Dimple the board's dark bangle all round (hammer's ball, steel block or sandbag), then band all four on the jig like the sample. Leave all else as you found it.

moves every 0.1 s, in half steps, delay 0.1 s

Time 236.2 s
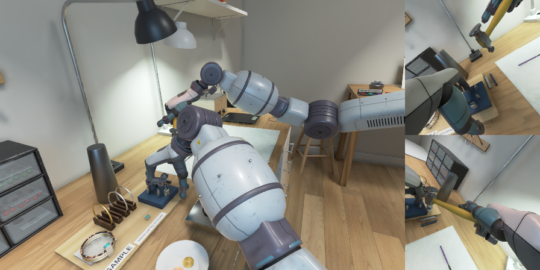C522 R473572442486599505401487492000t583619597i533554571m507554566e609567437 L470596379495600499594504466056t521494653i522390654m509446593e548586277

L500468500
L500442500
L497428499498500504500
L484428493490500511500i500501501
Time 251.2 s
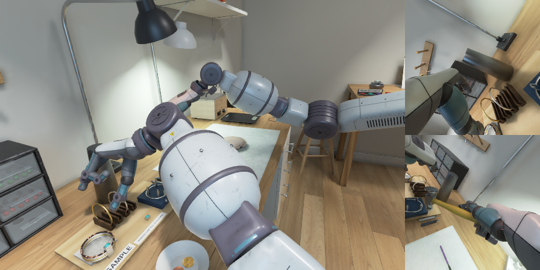C522 R473572442487599505401487492000t583619597i533554571m507554566e609567437 L433580355456581461586526457057t521495653i521390654m509446593e540569271

hold
L500500500
L498504501
L498518501
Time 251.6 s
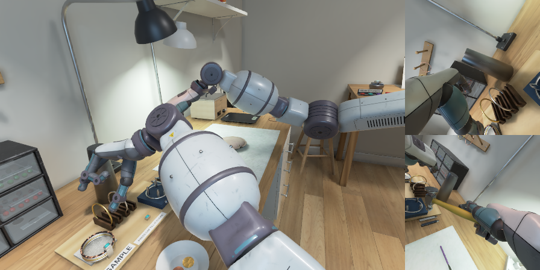C522 R473572442486599505401487492000t583619597i532554571m507554566e609567437 L433580355455581461586527456057t521495653i521390654m509446593e540569271

L497534502500498500500
L497544502
L497542502501498497500e504508502
L498534501
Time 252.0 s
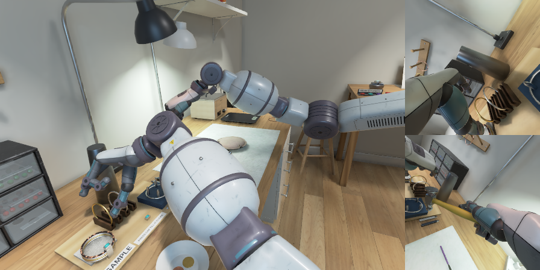C522 R473572442486599505401487492000t583619597i533554571m507554566e609567437 L433586356456581461586526457057t521495653i521390654m509446593e541571272

L500528500500500500500
L500528500
L500528500
L500518500
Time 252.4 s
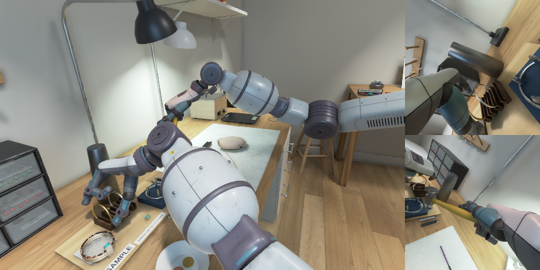C522 R473572442486599505401487492000t583619597i533554571m507554566e609567437 L432592356456581461587526457057t521495653i521390654m509446593e542573272

hold
hold
hold
hold
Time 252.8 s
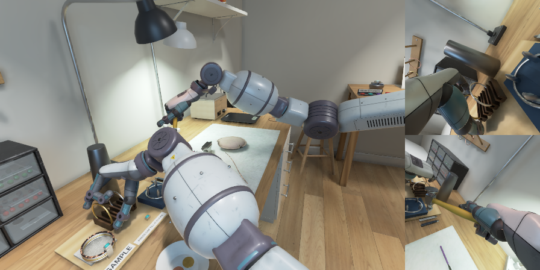C522 R473572442486599505401487492000t583619597i533554571m507554566e609567437 L432595356456581461587526457057t521495653i521390654m509446593e542574272

Lt500495500i500504500
Lt500493500i500506500
hold
Lt500494500i500506500
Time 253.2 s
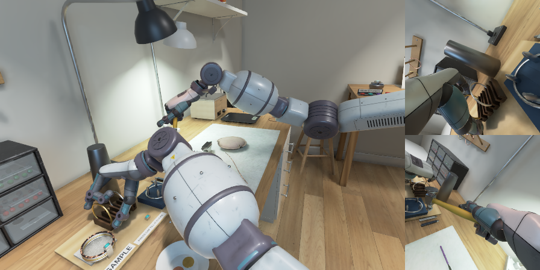C522 R473572442486599505401487492000t583619597i532554571m507554566e609567437 L432595356456581461587526457050t521490653i521394654m509446593e542574272

Lt500495500i500506500
Lt500495500
Lt500498500i500502500
Lt501496500i501504500m500500497
Lm500501496
Lt501494500i501506500
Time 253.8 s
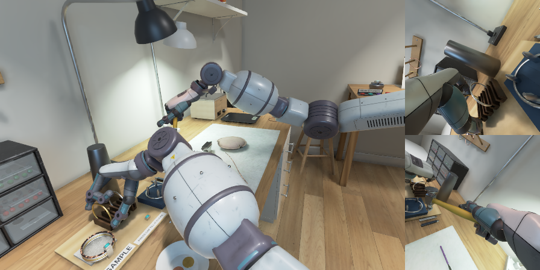C522 R473572442486599505401487492000t583619597i533554571m507554566e609567437 L432595356456581461587526457045t521487653i521398654m509446592e542574272

Lt500494500m500500496
Lm500500496
Li500505500m500500496
Lt500496500i500504500m500500498
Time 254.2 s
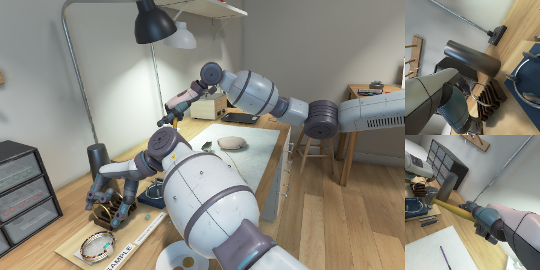C522 R473572442486599505401487492000t583619597i533554571m507554566e609567437 L432595356456581461587526457044t521487653i522398655m509446587e542574272

Lt500498500i500502500m500500501
Lt500501500i501500500m500500502
Li500499500m500500502
Lt500501500i500499500
Lt500501500i500499500
Lt500503500i500497500
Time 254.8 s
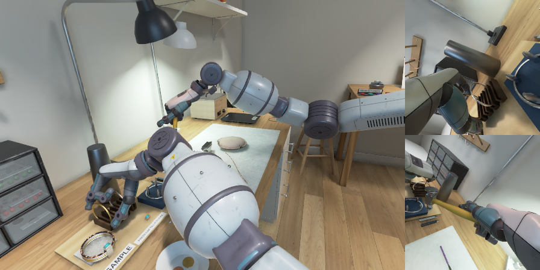C522 R473572442486599505401487492000t583619597i533554571m507554566e609567437 L432595356456581461587526457046t521488653i522397655m509446587e542574272

Lt500503500i500497500
Lm500500502
Lm500500504
Lm500500504
Lm500500504
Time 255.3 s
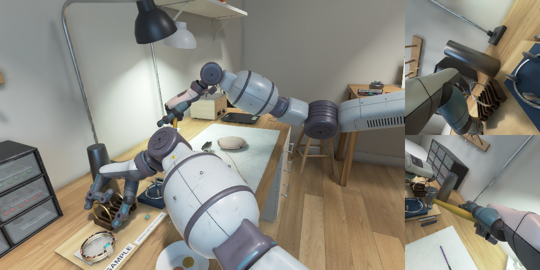C522 R473572442486599505401487492000t583619597i533554571m507554566e609567437 L432595356456581461587526457050t521491653i522394655m509446590e542574272

hold
hold
L501500502m500499501
hold
hold
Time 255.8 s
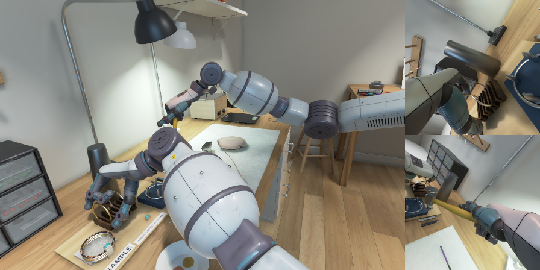C522 R473572442486599505401487492000t583619597i533554571m507554566e609567437 L433595356456581461587526457051t521491653i522394655m509446593e542574272

hold
Lt501496500i500503500
Lt501494500i500505500
Li500505500
Lt500495500i500505500
Lt500497500i500503500m500500499
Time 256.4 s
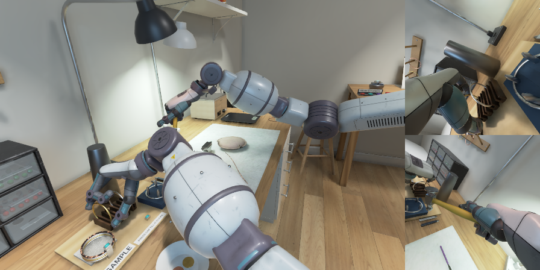C522 R473572442486599505401487492000t583619597i533554571m507554566e609567437 L433595356456581461587526457046t522487653i522397655m509445593e542574272

Lt500495500i500505500m500501496
hold
Lt500494500m500500496
Li501505500m500500496
